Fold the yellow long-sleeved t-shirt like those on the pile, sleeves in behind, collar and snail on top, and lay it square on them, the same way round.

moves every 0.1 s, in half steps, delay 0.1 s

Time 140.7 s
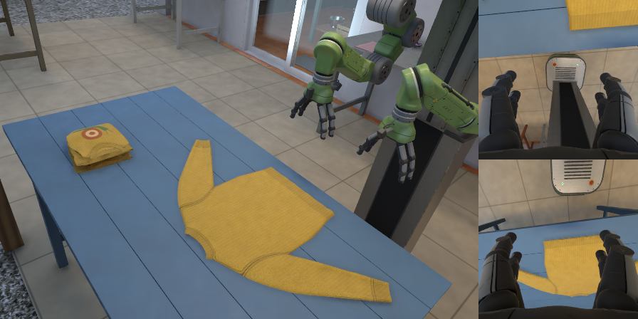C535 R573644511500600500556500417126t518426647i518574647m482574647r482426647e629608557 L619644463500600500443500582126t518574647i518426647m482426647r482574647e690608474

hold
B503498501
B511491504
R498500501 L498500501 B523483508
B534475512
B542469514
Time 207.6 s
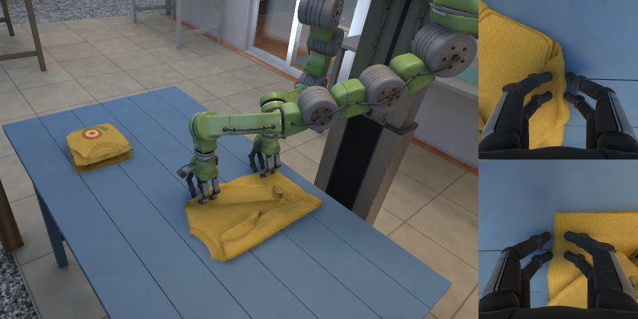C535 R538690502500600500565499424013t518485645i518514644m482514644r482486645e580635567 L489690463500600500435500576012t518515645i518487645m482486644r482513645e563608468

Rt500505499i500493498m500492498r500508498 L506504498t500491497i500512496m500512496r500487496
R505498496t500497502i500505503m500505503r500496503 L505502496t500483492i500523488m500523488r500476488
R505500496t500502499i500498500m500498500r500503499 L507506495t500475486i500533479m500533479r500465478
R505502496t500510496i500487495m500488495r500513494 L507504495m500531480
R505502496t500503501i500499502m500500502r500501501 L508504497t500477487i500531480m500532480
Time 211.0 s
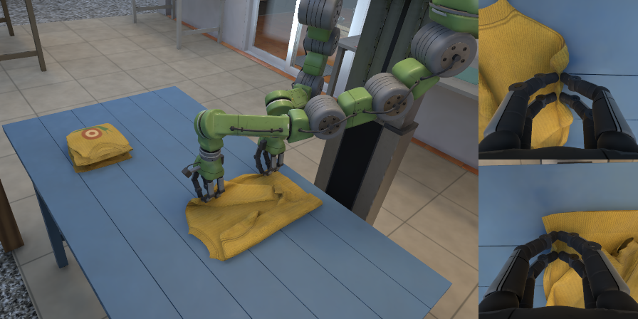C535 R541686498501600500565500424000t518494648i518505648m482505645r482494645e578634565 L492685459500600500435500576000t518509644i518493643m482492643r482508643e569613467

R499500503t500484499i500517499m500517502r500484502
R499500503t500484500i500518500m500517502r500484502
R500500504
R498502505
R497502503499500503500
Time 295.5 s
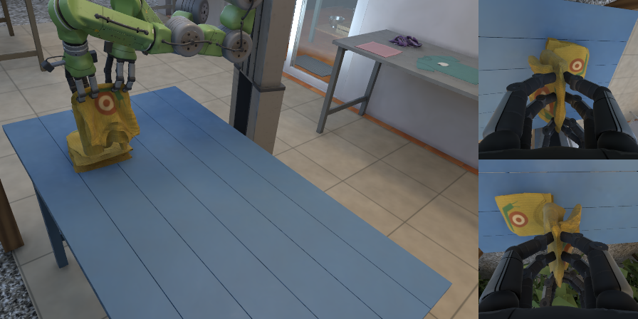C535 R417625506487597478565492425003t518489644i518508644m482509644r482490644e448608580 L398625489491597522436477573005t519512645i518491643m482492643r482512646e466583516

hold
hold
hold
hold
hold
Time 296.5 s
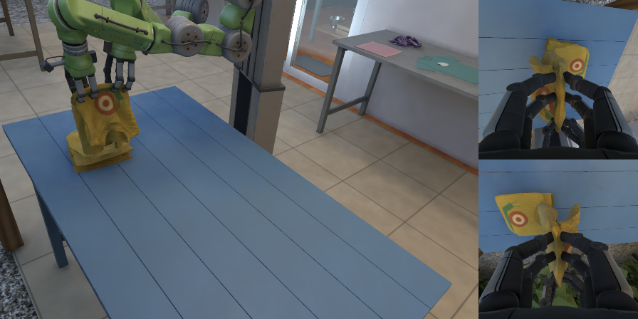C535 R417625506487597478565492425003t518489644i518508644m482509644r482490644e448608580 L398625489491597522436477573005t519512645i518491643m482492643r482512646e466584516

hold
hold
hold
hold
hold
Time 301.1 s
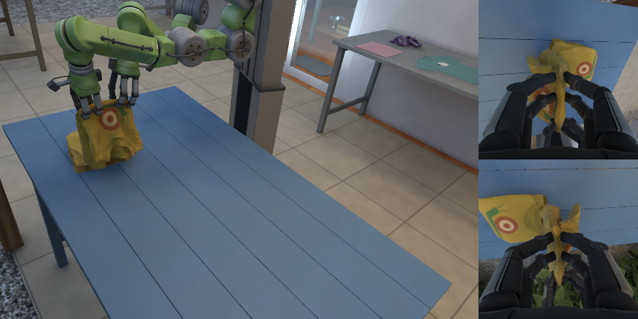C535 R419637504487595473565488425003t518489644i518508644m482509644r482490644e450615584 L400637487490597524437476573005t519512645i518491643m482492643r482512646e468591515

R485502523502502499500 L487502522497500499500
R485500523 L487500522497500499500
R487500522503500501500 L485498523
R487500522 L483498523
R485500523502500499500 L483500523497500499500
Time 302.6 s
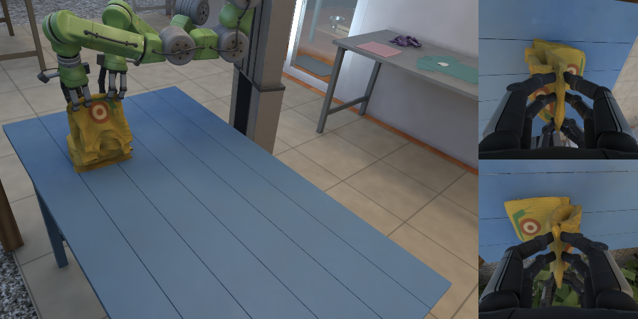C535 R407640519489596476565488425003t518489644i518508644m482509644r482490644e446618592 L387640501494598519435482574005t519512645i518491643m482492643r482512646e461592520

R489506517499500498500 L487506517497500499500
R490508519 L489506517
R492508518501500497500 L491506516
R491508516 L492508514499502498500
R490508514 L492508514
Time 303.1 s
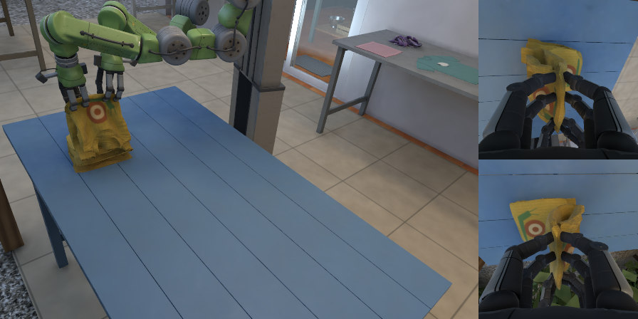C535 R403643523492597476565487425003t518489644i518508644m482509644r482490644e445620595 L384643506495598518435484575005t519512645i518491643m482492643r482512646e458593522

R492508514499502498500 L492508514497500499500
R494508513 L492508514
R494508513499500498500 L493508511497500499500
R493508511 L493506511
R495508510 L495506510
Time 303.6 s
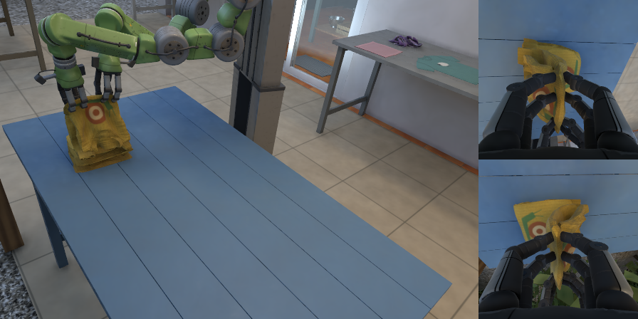C535 R401646525493597476565486425003t518489644i518508644m482509644r482490644e444621597 L381646508497599516435486575005t519512645i518491643m482492643r482512646e456594523

R497506510499500498500 L496506508
hold
L501500504
hold
hold
hold
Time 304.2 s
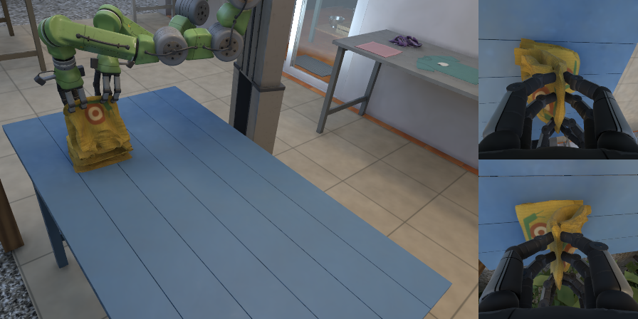C535 R400647526494597476565486425003t518489644i518508644m482509644r482490644e444621598 L381647509496599516435486575005t519512645i518491643m482492643r482512646e456595524

hold
R498502505502500499500 L498502505497500499500
R495506508 L495506508
R493510511503500501500 L493508511497502499500
R493512511 L492508512
R492512514502502499500 L492512514499500498500
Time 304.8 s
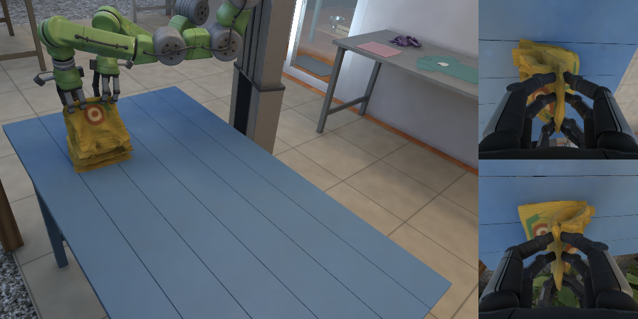C535 R399649528493597478565487425003t518489644i518508644m482509644r482490644e444622598 L379649511497599514435487575005t519512645i518491643m482492643r482512646e454595525

R492514514 L492514514499500498500
R493516515502500499500 L492516514497500499500
R493518515 L492516514
R491518516502500499500 L490518514497500499500
R490518514 L490518514
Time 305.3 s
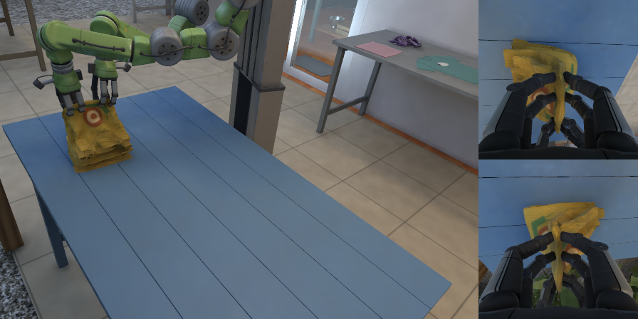C535 R396654531494598479565488425003t518489644i518508644m482509644r482490644e443623600 L376654514499599513435489575005t519512645i518491643m482492643r482512646e452596526

R490520514502500499500 L491518516497502499500
R491522516 L491520516
R491522516502500499500 L490520514497500499500
R492522514502500499500 L490522514
R492522514502500499500 L490522514497500499500
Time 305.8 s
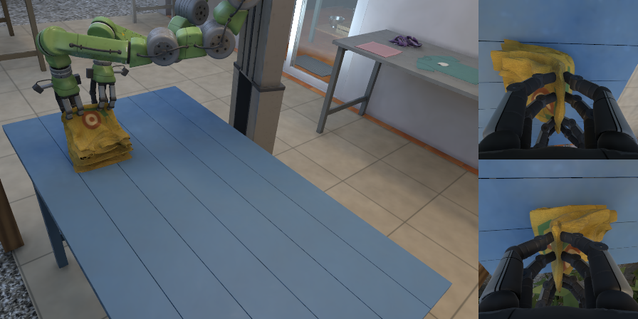C535 R393660535495598481565489425003t518489644i518508644m482509644r482490644e443624602 L373660518500599511435492575005t519512645i518491643m482492643r482512646e449597528

R492522514504500499500 L492522514
R492524514 L492522514497500499500
R492524514 L493522511
R494522513502502499500 L493522511
R495522510 L495522510499502498500
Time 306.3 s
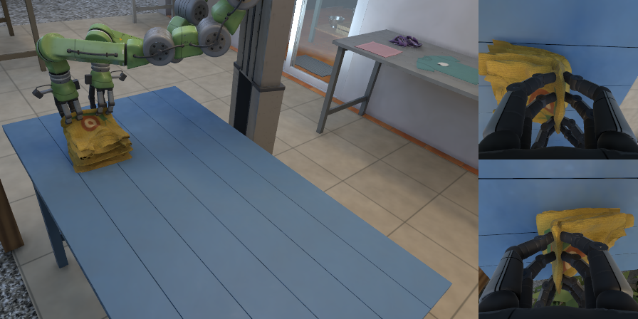C535 R391666537496598483565490425003t518489644i518508644m482509644r482490644e443625604 L371665520501599510435493575005t519512645i518491643m482492643r482512646e446598529

R495522510502500499500 L495520510497502499500
R495522510504500499500 L495520510497500499500
R495520508 L495520508497500499500
R496518508502500499500 L496518508
R498518507 L496516508
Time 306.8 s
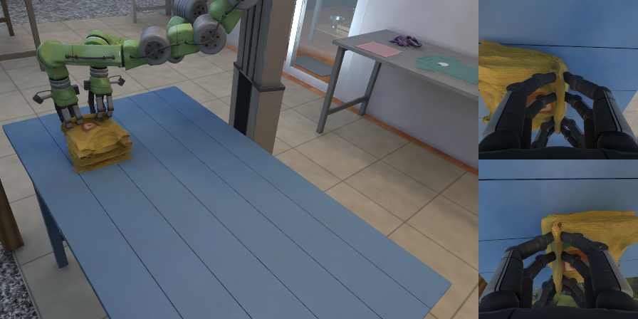C535 R388672540497599486565491425003t518489644i518508644m482509644r482490644e442625604 L369672523503600508435496576005t519512645i518491643m482492643r482512646e443598530

R498516507502500499500 L498516505497500499500
R498514507 L500514504
R500512504 L500512504
R501508504
hold
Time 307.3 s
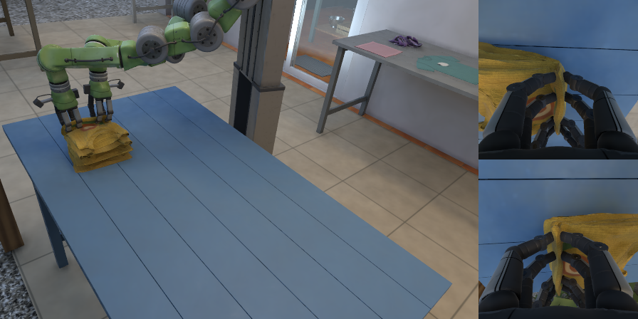C535 R388676541498599486565491425003t518489644i518508644m482509644r482490644e442626605 L368676524504600507435497576005t519512645i518491643m482492643r482512646e441597531

hold
hold
hold
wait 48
R499498503 L500498504
R498498505502500499500t500518490i500474484m500473484r500527484 L498496505t499480489i500526486m500524487r500470482
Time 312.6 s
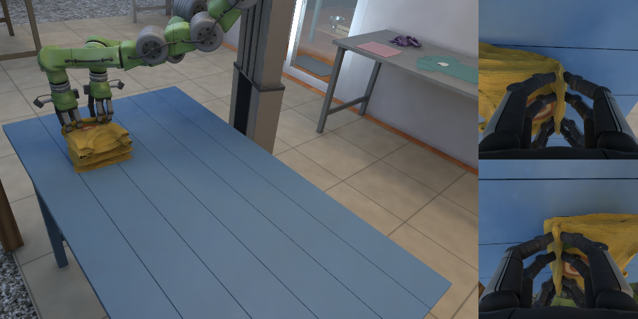C535 R388676541497599486565491425003t518489644i518508644m482509644r482490644e442626605 L368676524504600507435497575005t519512645i518491643m482492643r482512646e441597531

R496496508t500502498i500495496m500494496r500506496 L496494508t499496497i500505498m500503498r500491495
R496494508t500489502i500513502m500512502r500489502 L496494508t499510501i500488503m500486503r500509500
R496494508t500487502i500517502m500516502r500485502 L496494508t499512501i500484503m500483504r500513501
R496494508t500487502i500518503m500517502r500485502 L498494507t500512501i500484503m500483503r500514501
R495494508t500493501i500514502m500510501r500491501 L499494509t500506501i500487502m500490502r500509501
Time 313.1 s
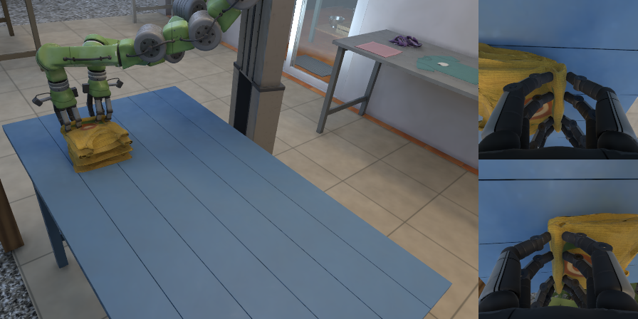C535 R386675543498599487565492425025t518478646i518520645m482520646r482480646e441625605 L366675525504600507435497576026t518522646i518480646m482480646r482521646e439596531

R496494508t500499500i500505501m500503500r500497500 L499492509t500501500i500496500m500497500r500502500
R496494508i500499500m500499500r500501500 L496492508i500501500m500501500
R496494508 L496494508
R495494508i500497500 L496494508t500499500
R495494508 L496494508
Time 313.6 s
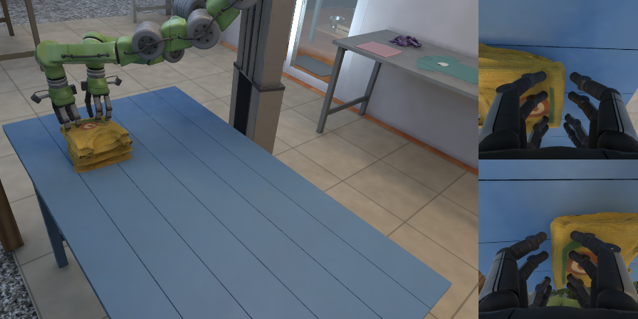C535 R385674544498599487565492425035t518475646i518526647m482525646r482475646e441625606 L365673527504600507435497576035t518525646i518474647m482475646r482525646e438594532

R496494508 L498494507i500501500
R496494508 L499494509
R496494508 L498494507
R498494507 L498494507
hold
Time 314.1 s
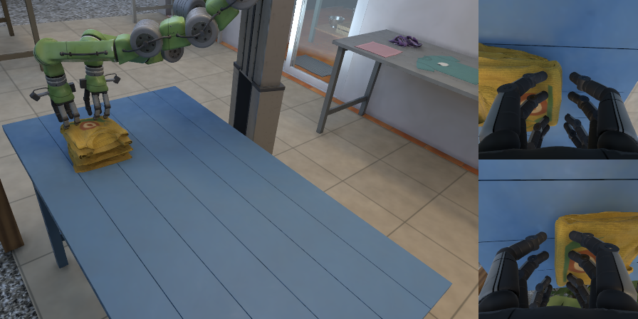C535 R383672546498599487565492425034t518475646i518525647m482525646r482476646e440625606 L363672529504600507435497576033t518525646i518475647m482475646r482525646e436593533

R501498502
hold
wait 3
R502498499
R501498497 L504498499
hold
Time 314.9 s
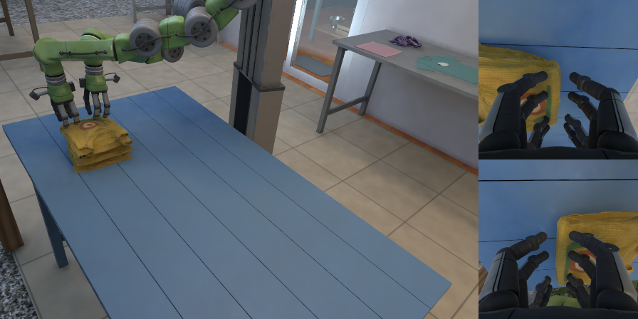C535 R383672546498599487565492425034t518475646i518525647m482525646r482476646e440625606 L363672529504600507435497576033t518525646i518475647m482475646r482525646e436593533

hold
L504498500
R503500501
hold
R503494501 L503492501502500499500
R503486501 L503486501
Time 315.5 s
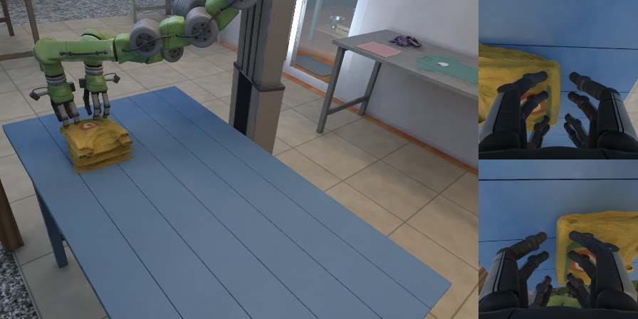C535 R383672546498599487565492425034t518475646i518525647m482525646r482476646e440625606 L363672529504600508435497576033t518525646i518475647m482475646r482525646e436593533

R501480502 L504480500
R501478504t500498500i500502500m500502500r500498500 L506476500501500502500t500502500i500499500m500499500r500501500
R502474506498500501500t500493500i500507500m500507500r500492500 L504472499t500507500i500493500m500493500r500507500
R505470507t500497500i500502500m500502500r500498500 L504470499t500503500i500498500m500498500r500501500
R505470507t500495500i500506500m500506500r500494500 L506470498502500499500t500505500i500494500m500494500r500505500
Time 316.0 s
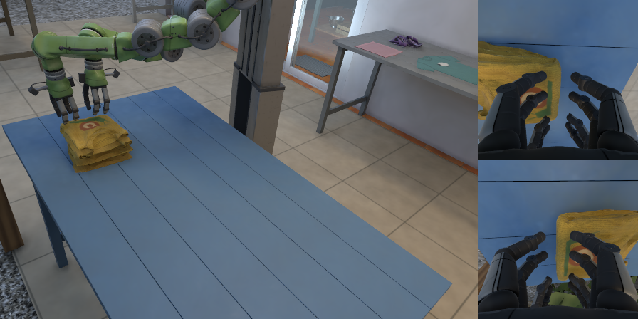C535 R383666547498599486565491425042t518471646i518529647m482529646r482471646e440624606 L363666529503600508435496576042t518529647i518471647m482472647r482529647e438593533

R505470507t500492500i500509500m500509500r500491500 L506470498503500501500t500508500i500491500m500491500r500509500
R505470509500504500500t500486500i500515500m500515500r500485500 L506468498t500514500i500486500m500486500r500515500
R508468510503506501500t500483500i500518500m500518500r500482500 L507466495501500502500t500517500i500483500m500482500r500518500
R510468511503508503500t500482500i500519499m500519500r500481500 L510466492t500518500i500481500m500481500r500519500
R514468510503508503500t500482500i500519499m500519500r500481500 L514468491501500502500t500518500i500481500m500481500r500519500
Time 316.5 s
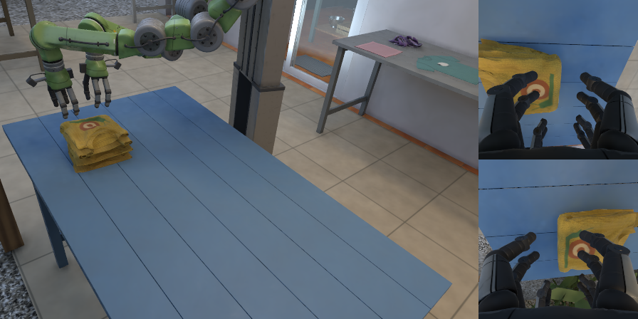C535 R384658549496599487562493422079t518452647i518547647m482547647r482453647e440623606 L365658528502600510435494576077t518547647i518454647m482454647r482546647e440592532

R516470513501508504500t500482500i500519500m500519500r500481500 L516466490t500518500i500481500m500481500r500519500
R516470515501508504500t500482500i500519500m500519500r500481500 L517466487501500502500t500519500i500481500m500481500r500519500
R519470516503508501500t500487501i500516500m500516500r500485500 L518468485501500504500t500516499i500484499m500484499r500516499
R521470516503508501500i500509500 L520472484t500509500
R521474518503508503500t500495500 L522472483501500502500m500496500r500504500
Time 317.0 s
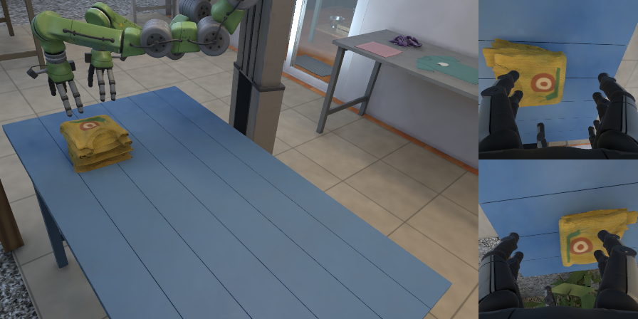C535 R388650553492599489556495417126t518428647i518574647m482574647r482427647e443623608 L368650524499599511435491575126t518574646i518427647m482427646r482573646e446592530

R521476518503508503500 L521472482t500501500
R523478517503508501500t500499499 L521476482499500503500
R521480518503508501500 L522478483
R521482516501506502500 L520480484
R521484516501506502500 L518482485500500500500
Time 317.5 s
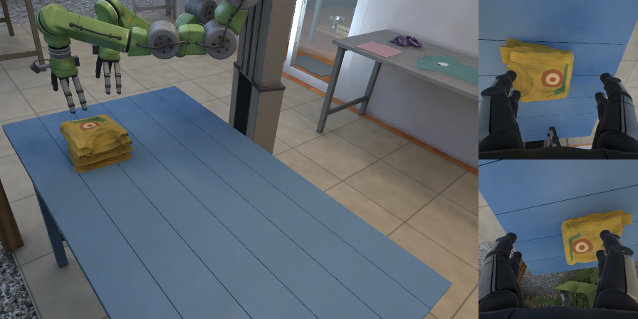C535 R394645558489599491550498414126t518426647i518574647m482575647r482426647e448620611 L373643519497599510435490575126t518574646i518426646m482426647r482574647e450592529

R518486515 L517486487
R515488512503504501500 L515488488501500502500
R511494507 L510492492
hold
R503498501 L503498501
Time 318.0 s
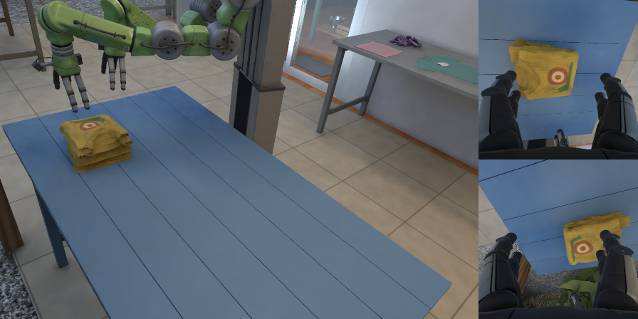C535 R397643560488599493548499412126t518426647i518574647m482575647r482426647e451618614 L376641517496599511435489575126t518574646i518426646m482426647r482574647e453592528

R501498502e501490504 Le498502501
hold
hold
R502500506 L511498502500502500500
R501498508500502500500 L520496503498502501500
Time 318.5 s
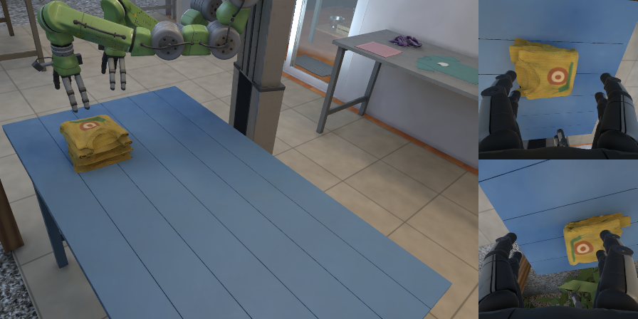C535 R396643561488599493548499412126t518426647i518574647m482575647r482426647e451617614 L377641517496599511436489576126t518574646i518426646m482426647r482574647e453592528

R502498510501502497500 L529498504497502499500
R503500514501502497500 L534498507497502499500
R504500516501502497500 L537498508498504501500
R502500516501502497500 L541498508496504500500
R502500518501502497500 L543498507496504500500
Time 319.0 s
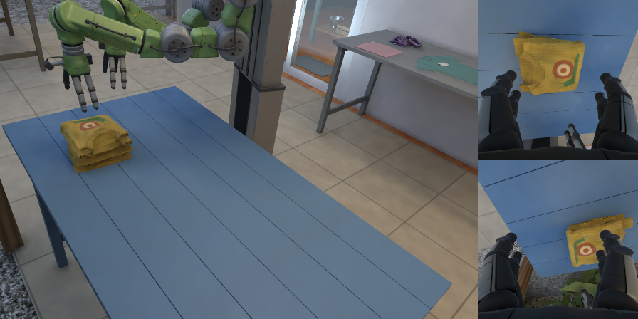C535 R396643564490599494546499411126t518426647i518574647m482575647r482426647e452616616 L385641518496600508438491578126t518574646i518426646m482426647r482574647e461595530

R503500520501502497500 L546500509497504499500
R502498518501504497500 L547498512497504499500
R503500520503504497500 L548498514496504500500
R501500521503504497500 L550500515496504500500
R502500523 L550500515497506497500
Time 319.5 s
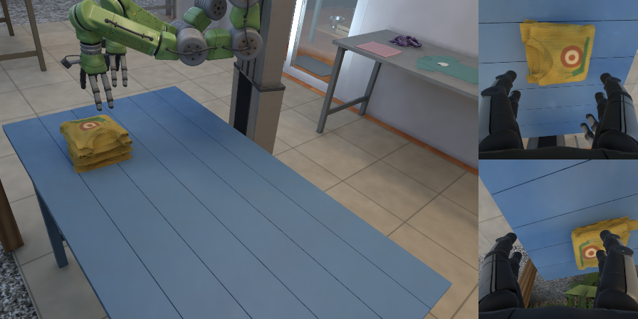C535 R397643569493600496543499410126t518426647i518574647m482575647r482426647e453614618 L398641521496600504441494580126t518574646i518426646m482426647r482574647e473598534

R502500523501502497500 L551500517497506497500
R501500521502504495500e501498504 L549502518497508497500e540512511
R501502521 L549504518497508497500e538518510
R503500520503502497500 L547504517499508496500
R503500520503502497500 L545504518499506498500e535514508
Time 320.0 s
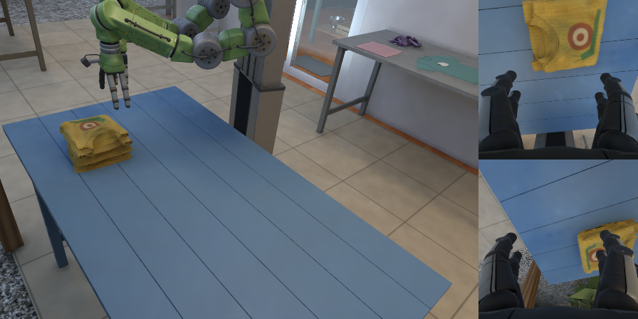C535 R397643575496600498541500409126t518426647i518574647m482575647r482426647e454612621 L410641526498600502446497584126t518574646i518426646m482426647r482574647e485600537

R501500519501504497500 L545504518499506498500e535514508
R502500518501504497500 L543506518499506496500
R502498516501502497500 L539506518497506497500
R502500516501502497500 L534506517497506499500e527512505
R501500515501502497500 L531504514499504498500e523512504
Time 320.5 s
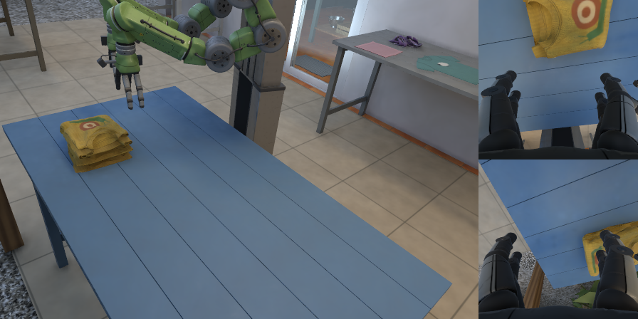C535 R397643579499600499539499408126t518426647i518574647m482575647r482426647e455610622 L421643531499600500451500587126t518574646i518426646m482426647r482574647e494604539

R502500512 L526504514499504498500
R501500508 L521504511
R502500506 L513502506
Re506470504 L505500502
Re506470504
